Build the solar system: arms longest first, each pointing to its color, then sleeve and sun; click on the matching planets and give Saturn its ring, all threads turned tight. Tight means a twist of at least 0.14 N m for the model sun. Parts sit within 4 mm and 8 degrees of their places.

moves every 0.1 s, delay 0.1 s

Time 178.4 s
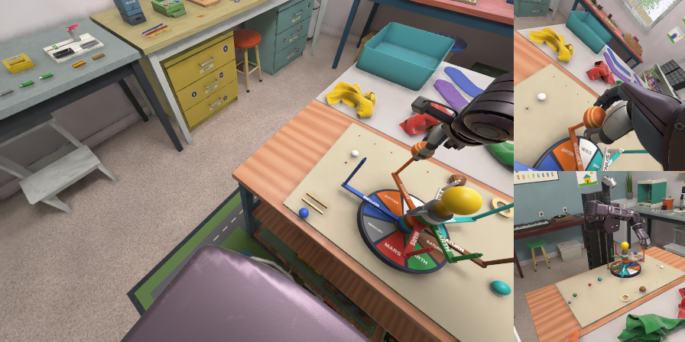C558 R593578314500600500572500569039t513512604i520563605m505563605r491535547l482535543e604517238

Rt500499500r500499505l500499504
Rr500499504l500499503
R498496500t500501500
R498488500r500500502l500500501
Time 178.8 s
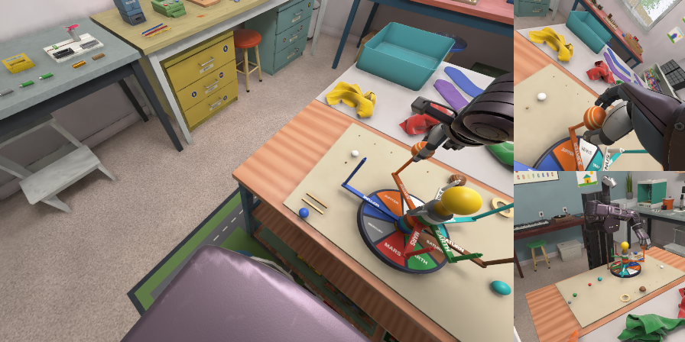C558 R593578314500600500572500569046t513510604i520568605m505568605r492534552l482533547e604516238

R498483500t500513500i500488500m500489500r500500504l501500503
R497483499
R497487499t500512500i499488500m500488500r500500502
R498494500t500509500m500493500
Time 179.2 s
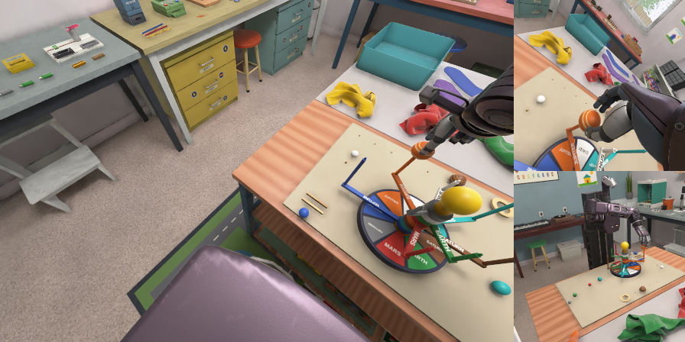C558 R593572314500600500572500569025t513520605i520558605m505559605r492534555l482533549e603514236

Rt500503500i500495500
Rt500503500i500496500m500496500
Rt500505498i500497499m500497499
R499502500t501518494i499491497m499491497r500500498l500500499
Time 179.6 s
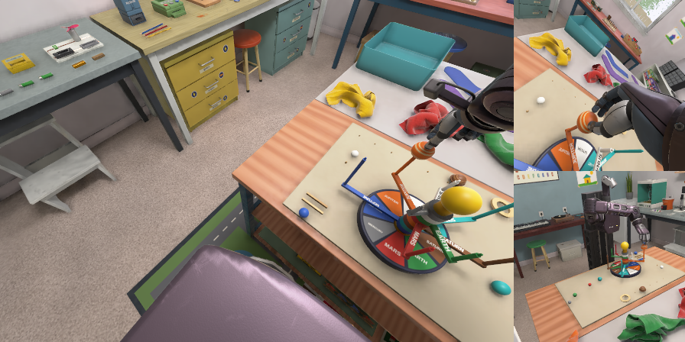C558 R593571314500600500572500569013t513526605i520552605m505552605r492534556l482533550e603513236

Rt500506498i500497499m500498499r500500499l500499500
Rt501513495i499493498m500494498r500500498l500500499
Rt499491503i500504502m500503502r500500501l500500501
Rt500501500i500499500m500498500r500500499l500501500
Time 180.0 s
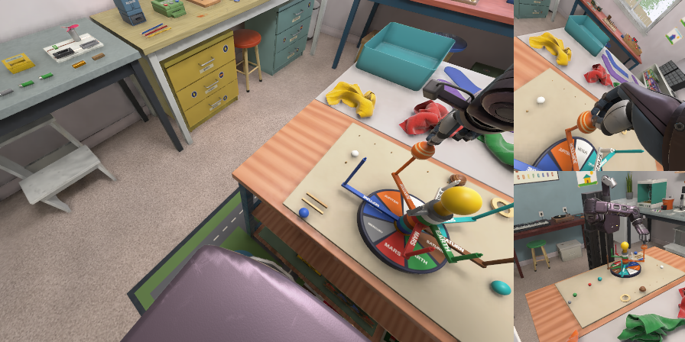C558 R593571314500600500572500569000t513538601i519546604m505546603r492534554l482533549e603514237

R498503500t499491503i501504501m500504502r500500501l500500501
R498507500r500500501
R499510500
R499512499t500497501e500501501
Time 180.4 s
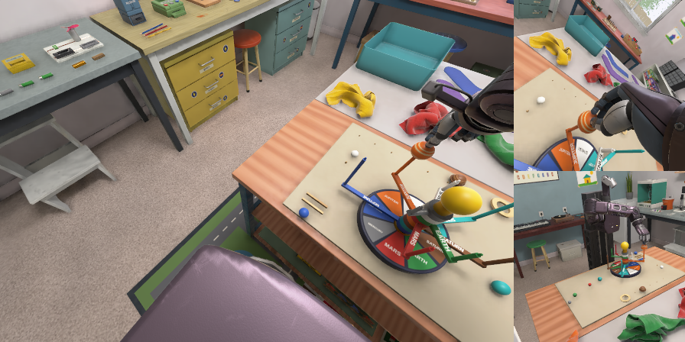C558 R593572314500600500572500569006t512530604i520550605m505548603r492534555l482533550e604514237

R499513499m500504502
R499515499m500505503
R499516499m501505504
Rt501504499i499499500m500503503
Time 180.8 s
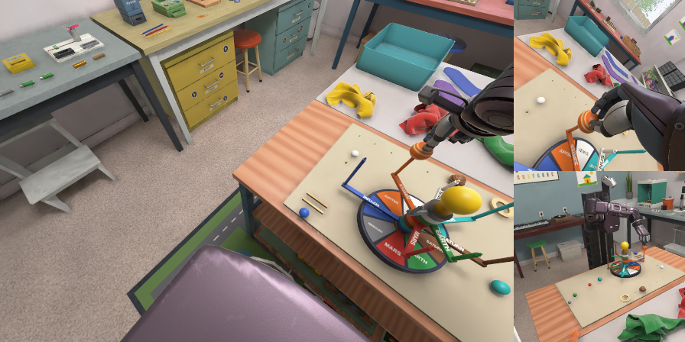C558 R593573315501600502572499569009t512528604i520551605m505548602r492534555l482533550e604514238

Rt501507498i499497499m500501502r500500498l501500499
Rl501500498
Rr500500498
R500514499r500500498l500500498
R500506499
R499497500
